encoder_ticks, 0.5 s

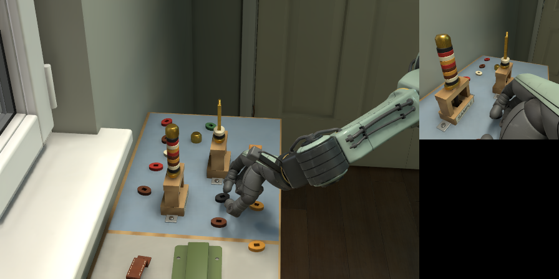R joints -64 -3 88 -49 -86 143, 420 279 54, 51 27 -82, 47 -88 0, 17, tips 22 32 129, 23 82 131, 8 53 89, -13 49 79. Torso joints 772. Camera 33 1152 813, 37 -76 -54, -90 -43 0
1315,2013,3048,1486,1072,3675,17,22,32,129,23,82,131,8,53,89,-13,49,79,772

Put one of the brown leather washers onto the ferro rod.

1299,2081,2950,1549,970,3732,17,22,32,129,22,82,131,8,52,89,-13,49,79,772
